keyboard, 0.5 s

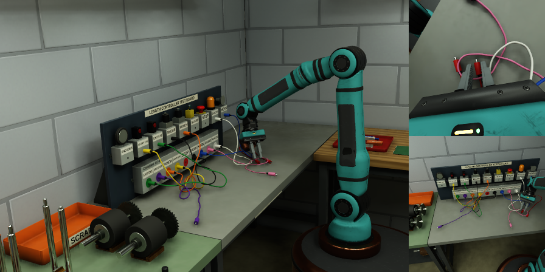R 216 633 2051, 15 87 -48, -96 0 -29, 20. Camera 668, -1 25 97, 100 5 0

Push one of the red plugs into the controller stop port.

> a2 f10 w6
